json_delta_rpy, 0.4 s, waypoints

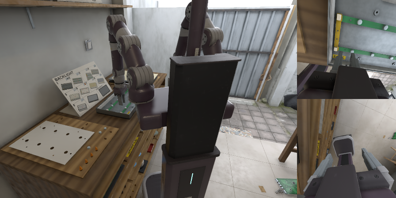R 334 -103 152, 0 0 -100, 0 -100 0, 94. L 340 287 83, 1 -1 -100, 87 -49 1, 26. Base. Camera -607 278 637, 85 -16 -50, -19 -98 -1

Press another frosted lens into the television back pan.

{"right": {"position": {"x": 0.1, "y": 0.3, "z": -0.1}}, "left": {"position": {"x": -142.4, "y": 87.5, "z": -1.7}, "rotation": {"roll": 0.1, "pitch": 0.4, "yaw": 0.1}}}
